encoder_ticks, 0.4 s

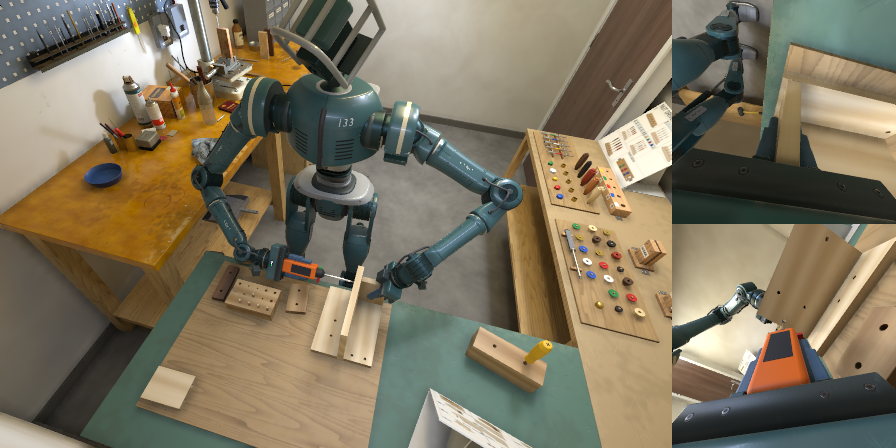R joints 25 37 -67 90 -27 42 -71, 346 15 106, 0 100 0, 65 0 -76, 42. L joints 50 71 -83 111 -86 48 119, 348 233 76, 0 -49 -87, 100 0 0, 18. Torso joints 481. Base. Camera 907 216 978, -66 -14 -74, -26 96 5
2327,2467,1285,3069,1736,2530,1243,42,2618,2857,1103,3315,1068,2597,3404,18,481,0,0,2048

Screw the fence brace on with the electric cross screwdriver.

2339,2442,1268,3072,1726,2501,1262,32,2609,2834,1091,3303,1050,2585,3410,0,480,0,0,2048
